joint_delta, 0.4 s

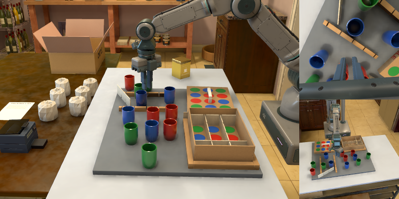R joints -2 39 -7 74 5 67 45, 667 -26 146, 0 1 -100, -78 -63 0, 14. Torso joints 572. Base. Camera 613 1116 632, 3 -90 -43, -100 -4 0

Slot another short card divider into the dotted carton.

R560664479194526643557500 B500500500
